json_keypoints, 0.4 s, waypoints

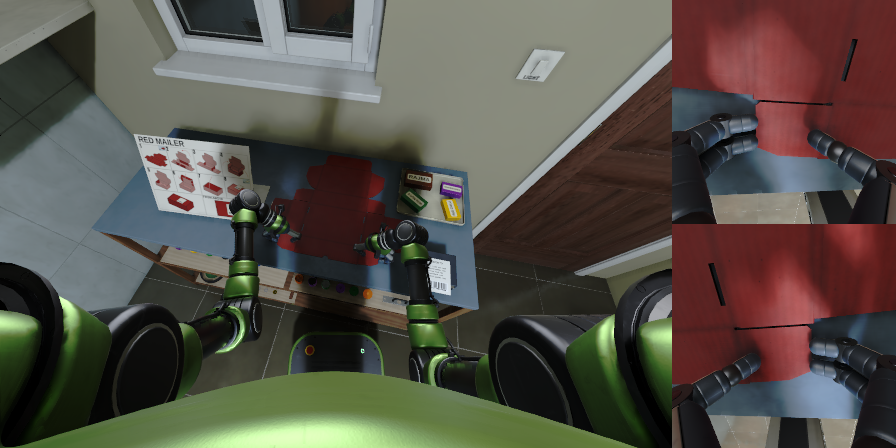R 439 -127 3, 2 8 -100, -20 -98 -8, 47, tips 0 -32 130, 12 32 131, -12 32 131. L 505 199 3, -2 -9 -100, -20 -98 9, 47, tips 0 32 129, 12 -33 131, -12 -33 131. Base. Camera 99 1 833, 50 0 -87, 1 -100 0
{"right": {"points": [437.0, -137.0, 122.4, 445.8, -94.5, 5.6, 432.4, -159.7, 0.0], "thumb": [0.0, -31.5, 129.9], "index": [11.5, 32.3, 130.9], "middle": [-11.5, 32.4, 130.9]}, "left": {"points": [507.9, 210.3, 122.9, 498.7, 166.5, 6.6, 512.2, 232.2, 0.3], "thumb": [0.0, 31.7, 129.3], "index": [11.5, -32.8, 130.9], "middle": [-11.5, -32.7, 130.8]}, "base": [0.0, 0.0, 0.000]}

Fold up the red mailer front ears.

{"right": {"points": [435.3, -144.0, 146.5, 445.9, -95.4, 34.2, 435.5, -146.1, 23.7], "thumb": [0.0, -31.6, 129.9], "index": [11.5, 29.4, 131.0], "middle": [-11.5, 30.5, 131.5]}, "left": {"points": [509.9, 218.4, 146.5, 499.8, 168.4, 34.6, 510.3, 219.7, 23.6], "thumb": [0.0, 31.1, 130.3], "index": [11.5, -29.5, 130.2], "middle": [-11.5, -29.4, 130.3]}, "base": [0.2, 0.1, 0.000]}
